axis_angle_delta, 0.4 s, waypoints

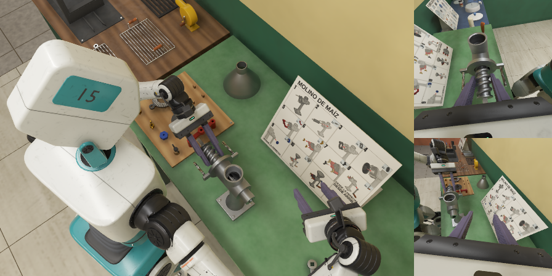R 341 -468 1156, 49 59 -64, 77 -64 0, 60. L 323 -151 1003, -17 -68 -71, -97 25 0, 43. Base. Camera -42 -536 2096, 33 36 -88, 62 -78 -9

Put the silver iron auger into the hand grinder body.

right position: 0.0 0.0 0.0
left position: -0.2 -1.0 0.2; rotation: -0.99 0.17 -0.01 1.2; gripper: 3.3
base: 0.0 0.0 0.0
